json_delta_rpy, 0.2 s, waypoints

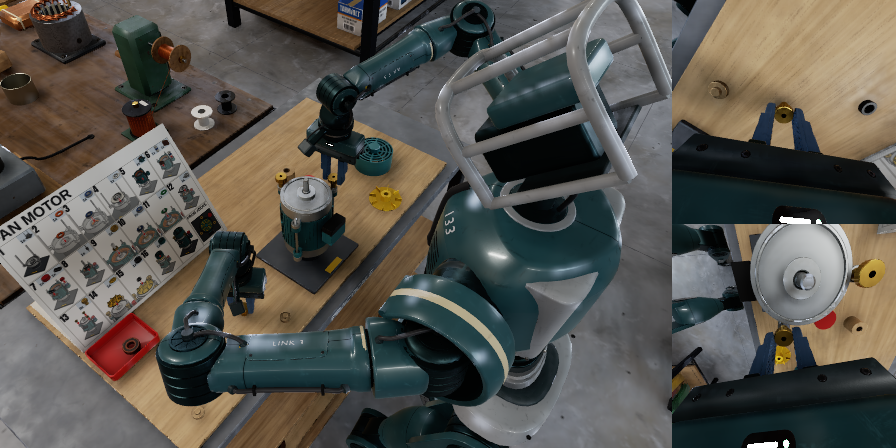R 436 -95 233, 1 0 -100, 99 14 1, 24. L 468 193 43, 1 0 -100, 84 54 1, 25. Base. Camera -4 547 979, 36 -54 -76, -81 -58 3

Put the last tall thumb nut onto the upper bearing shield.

{"right": {"position": {"x": -1.0, "y": 0.0, "z": 0.0}, "rotation": {"roll": 0.0, "pitch": 0.0, "yaw": 7.0}, "grip": 0.36}, "left": {"position": {"x": 0.1, "y": 0.0, "z": 0.1}, "grip": 0.00}, "base": {"forward": -0.1, "left": 0.1, "turn_left": 0.0}}
